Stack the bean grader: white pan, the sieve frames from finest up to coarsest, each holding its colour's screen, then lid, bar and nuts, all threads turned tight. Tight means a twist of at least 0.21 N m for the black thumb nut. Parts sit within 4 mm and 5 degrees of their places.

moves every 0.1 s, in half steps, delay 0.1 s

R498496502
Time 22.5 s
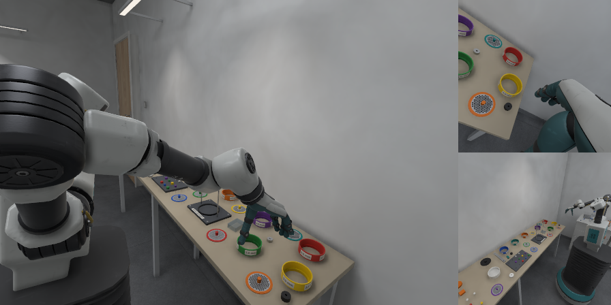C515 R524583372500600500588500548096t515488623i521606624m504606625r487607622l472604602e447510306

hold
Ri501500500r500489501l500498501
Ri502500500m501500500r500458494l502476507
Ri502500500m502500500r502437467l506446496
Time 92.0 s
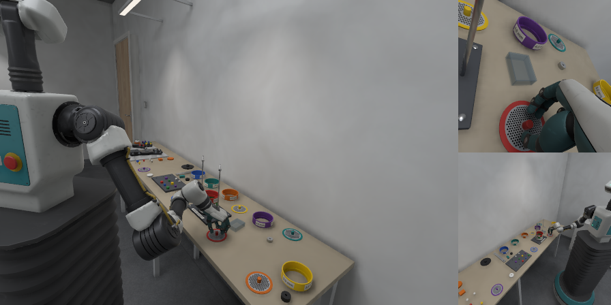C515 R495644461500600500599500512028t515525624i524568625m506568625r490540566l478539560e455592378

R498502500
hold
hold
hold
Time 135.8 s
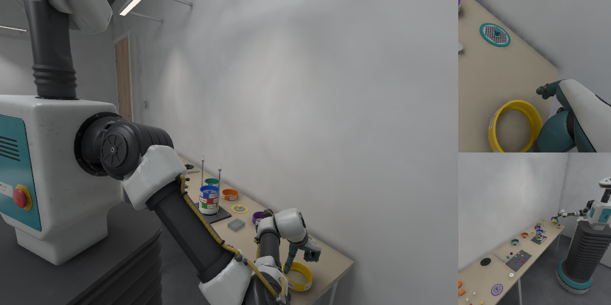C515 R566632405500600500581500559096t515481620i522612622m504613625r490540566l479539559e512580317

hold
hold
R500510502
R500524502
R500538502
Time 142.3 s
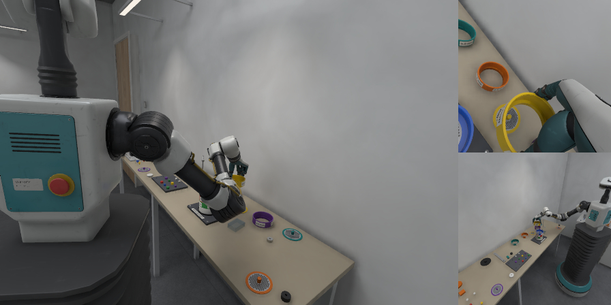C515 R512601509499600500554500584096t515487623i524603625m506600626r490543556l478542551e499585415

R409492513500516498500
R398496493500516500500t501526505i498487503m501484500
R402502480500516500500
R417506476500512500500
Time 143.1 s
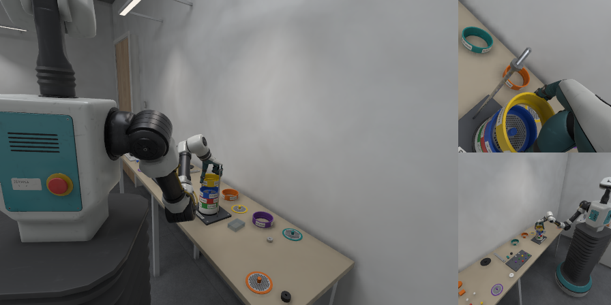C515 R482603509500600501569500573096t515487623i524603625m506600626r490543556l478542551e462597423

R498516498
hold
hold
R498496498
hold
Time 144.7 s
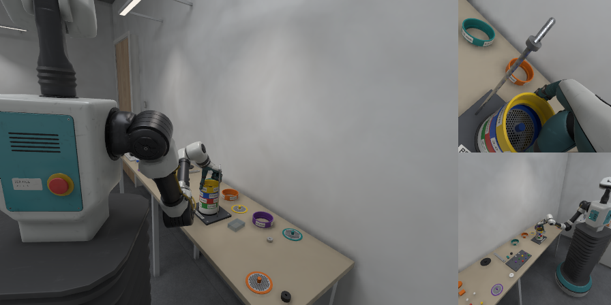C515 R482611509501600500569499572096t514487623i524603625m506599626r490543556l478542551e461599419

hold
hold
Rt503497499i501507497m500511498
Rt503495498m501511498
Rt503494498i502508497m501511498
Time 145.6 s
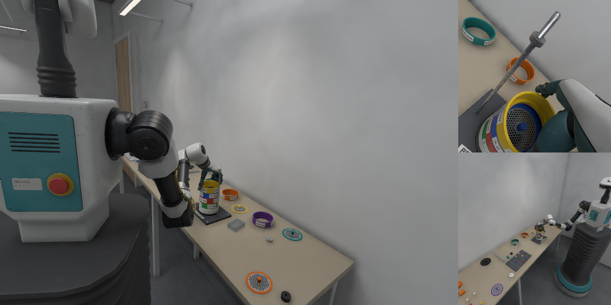C515 R482612509501600500569499572096t518481621i524614621m506614624r490543556l478542551e461600419

hold
Ri499500500
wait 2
R498482498
R498466498
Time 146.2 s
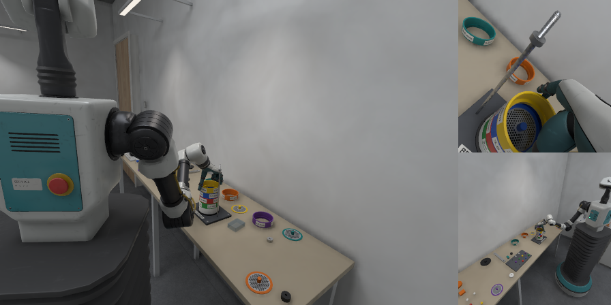C515 R482611509501600500569499572096t518481621i522615620m505614624r490543556l478542551e461599419

R498452498
R498452498
R498466498
hold
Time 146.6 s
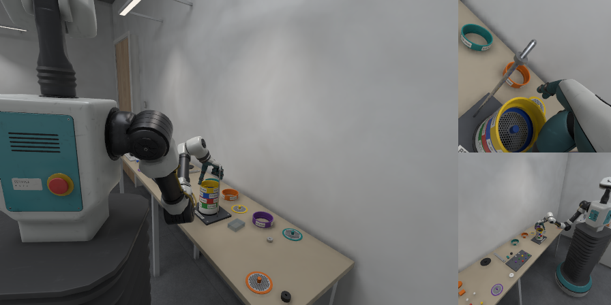C515 R482603509501600501569499572096t518481621i522615620m505614624r490543556l478542551e461597423

R498496498
hold
hold
R509494505500492500500t497518504i502480505m502481501r500498510l501497509
R523490511500482500500i502479505
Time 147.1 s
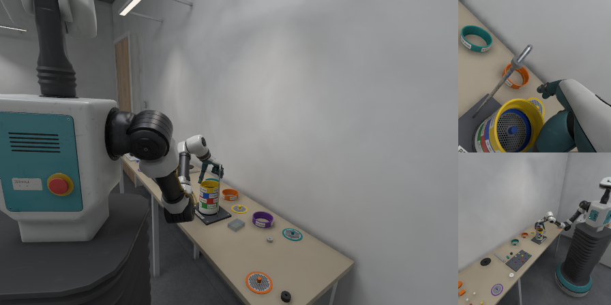C515 R482603509501600500569499573096t518481621i522615620m505614624r490543556l478542551e461597423

R540486516500472500500i501481503
R550486519502466500500t500510500i500487500m500488500
R558488521502462500500t500506500i500488500m500488500
R558492519500460500500i500488500m500488500
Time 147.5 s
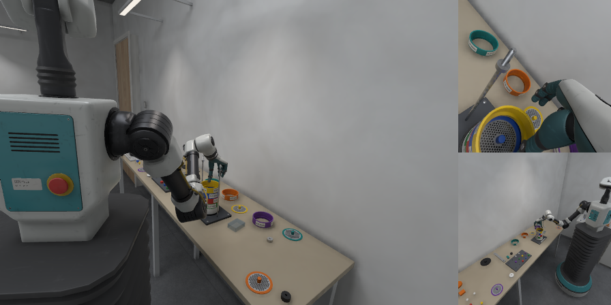C515 R490601512501600500555499584077t515500626i523591625m506593625r490541566l479539560e474594423

R559498515500460500500t500504498i500488500m500488500
R559502513500462500500t500509499i500488500m500488500
R559506511502462500500t500511500i500489500m500488500
R559510509502462500500t500512500i500495500m500495500
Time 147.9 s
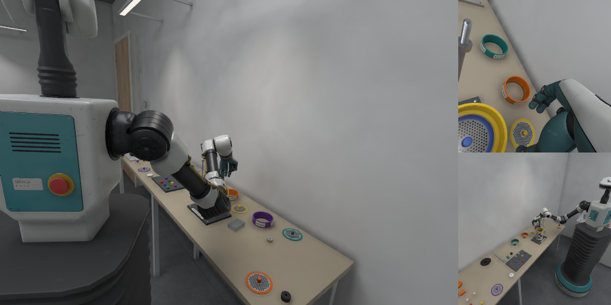C515 R502602516501600500529500596054t515507624i523575625m506577625r490541566l479539560e492587420

R559516509500462500500t500512500i500497500m500495500
R559520509500462500500t500511500
R555528508502462500500t500503499i500496499m500496499l500500499
R547538507502464500500t500502500i500499500m500499500
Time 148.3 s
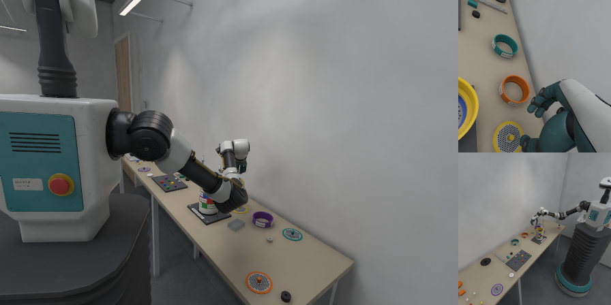C515 R517606519500600500498500600031t515523624i523569625m506569625r490541566l479539560e506577418

R536550505500468500500t500505499i500497499m500497499
R522560503500474500500t501515497i499494499m500494498r500500497l501501498
R508580503500480500500t500501500i500499500m500499500r500499500l501500500
R496594501500486498500i500503501m500503501l500500501
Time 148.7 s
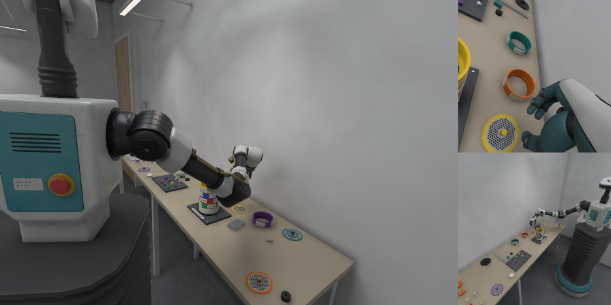C515 R524616520500600500479500598022t515528623i523565624m506565624r490541565l479539559e505575421

R492584501500492498500t499493502i501505501r500500502
R494560499
R496528497
hold
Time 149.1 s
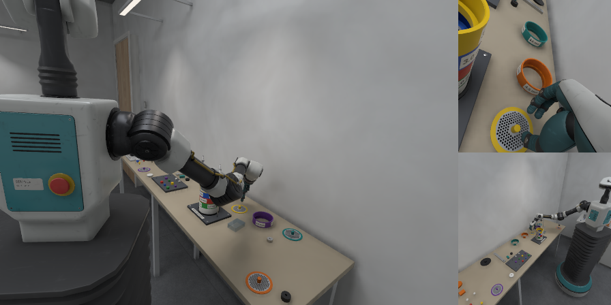C515 R523634521500600500472500596028t515525624i524568625m506568625r490540566l478539560e498578426

hold
R498496498500498500500
R498496498
hold
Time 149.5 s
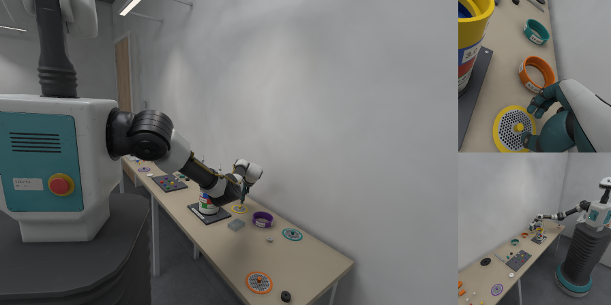C515 R523635520500600500471500596028t515525624i524568625m506568625r490540566l478539560e498578426

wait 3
R498494498
hold
R498494498
hold
hold
R498506498
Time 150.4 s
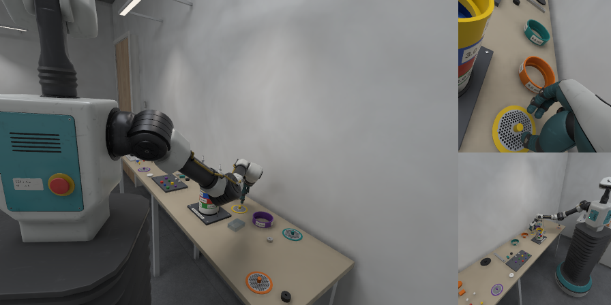C515 R523635521500600500471500596028t515525624i524568625m506568625r490540566l478539560e498578426

R498520498
R496534497
R496540497
R496536497
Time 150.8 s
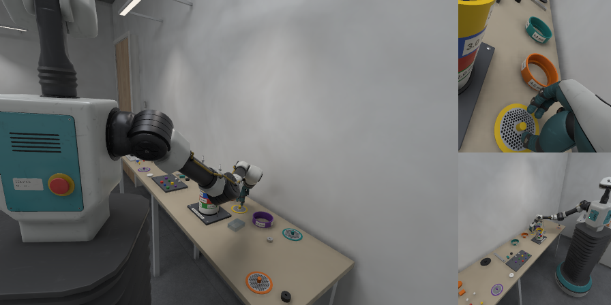C515 R523639521500600500471500596028t515525624i524568625m506568625r490540566l478539560e497578428

R496522497
R499508496
hold
hold
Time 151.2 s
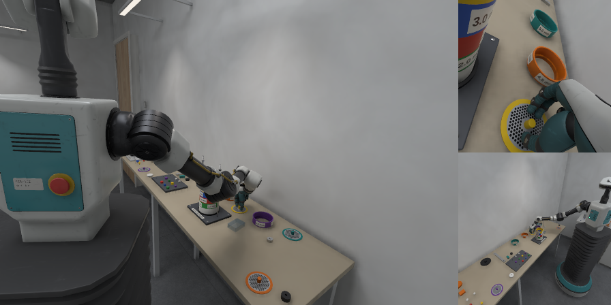C515 R523645521500600500471500596028t515525624i524568625m506568625r490540566l478539560e494578430

Rt500506500i500495500m500496500
hold
Rt500506500i500495500m500496500
Rt500504500i500495500m500496500
Rt500504500i500495500m500496500
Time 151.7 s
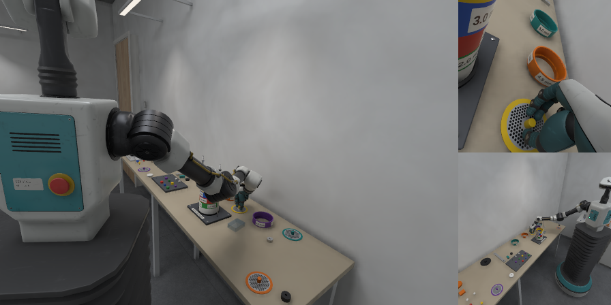C515 R523645521500600500471500596018t515531624i524563625m506564625r490540566l478539560e494578430

Rt500504500i500495500m500496500
Rt500504500i500495500m500496500
Rt500505500i500495500m500496500
Rt500499500i500499500m500495500
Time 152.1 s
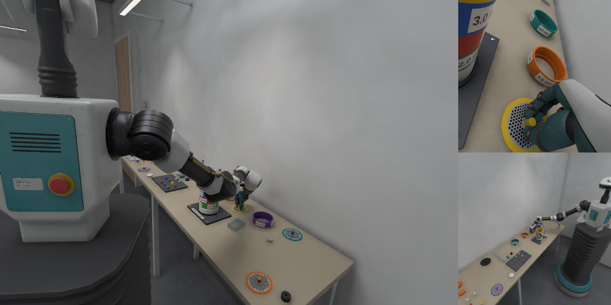C515 R523645521500600500471500596010t515534625i524558626m506559625r490540566l478539560e494578430

Rm500495500
Rt501505499i499496499m500499500
Rt501512497i499494499m500499499r500500498l501501498
Rt501513496i499494498m500499498r500500497
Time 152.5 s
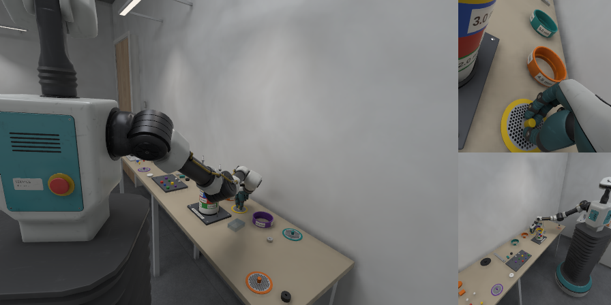C515 R523645521500600500471500596008t515533625i524557626m506556626r490540566l478539560e494578430

Ri498494498m500497498l501501497
R498490498t501511497i498493498r500500497
R498470498m499496498r500500497l500500498
R499444496l500500498
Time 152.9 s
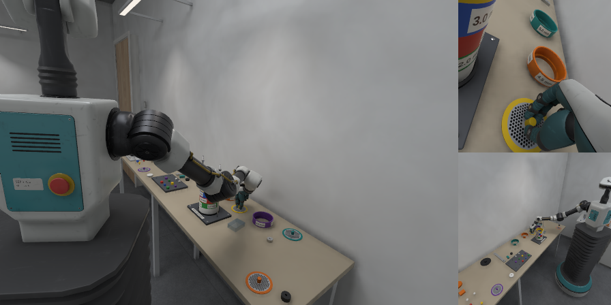C515 R523645521500600500471500596006t514536624i524557626m507557625r490540563l479540557e495578430

R499416494500502500500t502511497i498493497r500500497l500500498
R501394492500504500500i498492497l500501498
R502384486500508500500t503512496m500495498r500501497l500501498
R499390482500514500500t503513496i498491497r500501497l500501498
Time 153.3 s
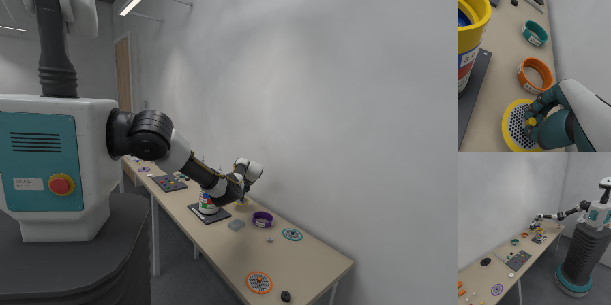C515 R524627520500600500473500596005t514536625i524556626m506557625r490540559l478541554e503577422

R489408480500520500500l500501498
R476424482500524500500r500501498l500501498
R462440484500530502500
R450450485500536502500
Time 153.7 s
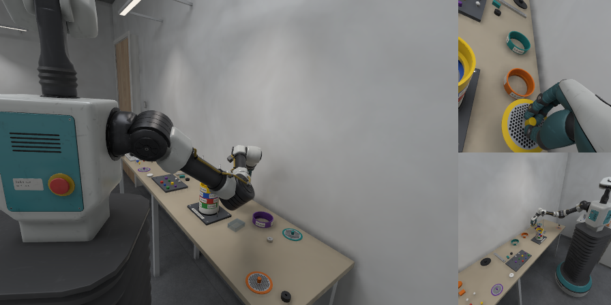C515 R522611517501600500485500599005t514537625i524556626m506557625r490541557l478542552e508575416

R443460486500538500500
R439466487500540500500
R437474489500540500500
R437476489500540500500
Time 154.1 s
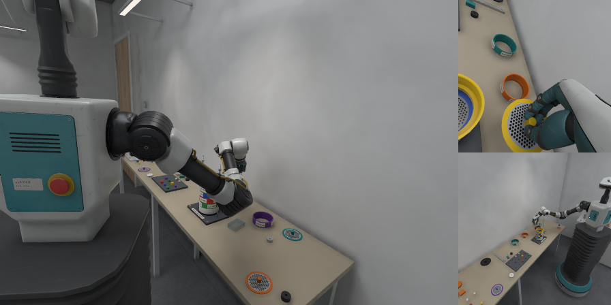C515 R511602514500600500512500599005t514537625i524556626m506557625r490542556l478542551e505580414

R437480489500538500500
R437484489500538500500
R435488487498538500500
R437490487498538500500
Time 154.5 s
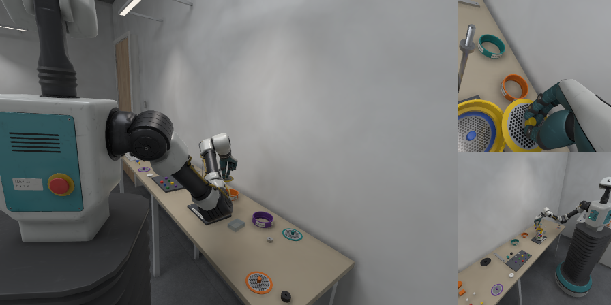C515 R498599512500600501539499592005t514537625i524556626m506557625r490542556l478542551e489590419

R439492487500538500500
R441498487500534500500
R455506489498526500500
R469514491498518500500
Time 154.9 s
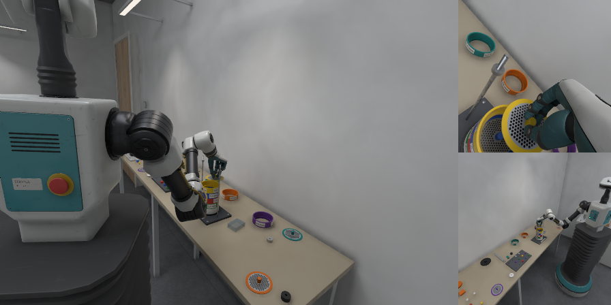C515 R485598509500600501564500577005t514537625i524556626m506557625r490542556l478542551e465596425

R484522496
R494526497
R500516498
hold
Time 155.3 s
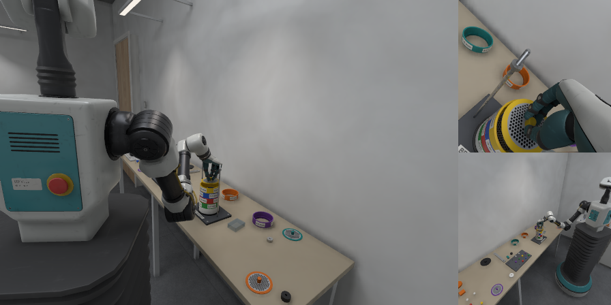C515 R482603509500600500568500573005t514537625i524556626m506557625r490542556l478542551e462597423

Rt502513496i498490496r500501500
R496496497
R496496497500502500500
hold
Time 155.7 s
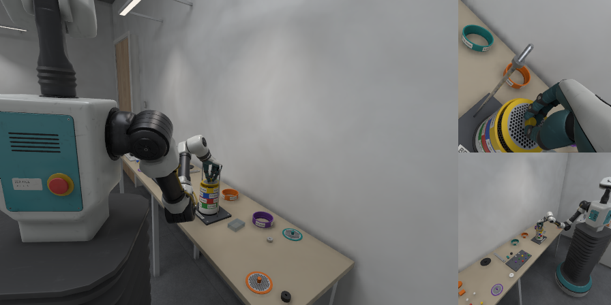C515 R482603509500600500568500573005t514536625i524556626m506557625r490543556l478542551e461597423

hold
R498500498504500499500
R499506496506500499500
R497516495
